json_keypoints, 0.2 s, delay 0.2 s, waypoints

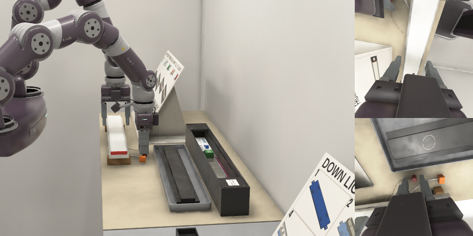R 445 123 877, -1 -1 -100, 9 -100 1, 32. L 351 248 933, -1 0 -100, -100 -9 1, 66. Base. Camera 469 -1606 1430, 5 97 -25, 100 -4 1
{"right": {"points": [445.5, 123.4, 997.0, 442.4, 148.5, 876.8, 447.2, 97.0, 877.1]}, "left": {"points": [351.3, 248.3, 1052.6, 307.8, 243.7, 932.8, 393.5, 251.9, 932.4]}, "base": [0.0, 0.0, 0.000]}

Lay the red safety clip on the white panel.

{"right": {"points": [445.4, 122.9, 991.2, 441.9, 148.0, 871.1, 447.3, 96.5, 871.4]}, "left": {"points": [351.1, 247.7, 1052.4, 307.7, 243.0, 932.7, 393.3, 251.2, 932.2]}, "base": [-0.9, -0.4, 0.001]}
